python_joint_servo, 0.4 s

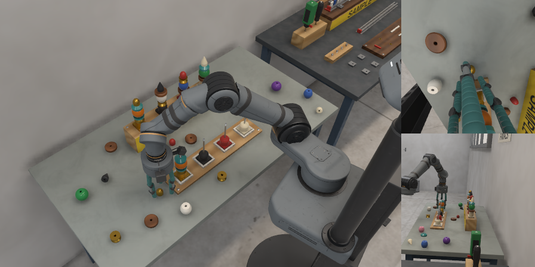R joints 15 -60 46 88 -15 55 -78, 509 259 891, 0 -1 -100, 95 32 0, 55. Torso joints 768. Base. Camera -16 763 2027, 38 -53 -76, -82 -58 0
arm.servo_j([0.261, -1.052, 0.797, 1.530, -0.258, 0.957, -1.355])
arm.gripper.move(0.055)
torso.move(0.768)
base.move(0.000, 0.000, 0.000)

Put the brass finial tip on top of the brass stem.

arm.servo_j([0.274, -1.065, 0.851, 1.541, -0.234, 0.877, -1.331])
arm.gripper.move(0.046)
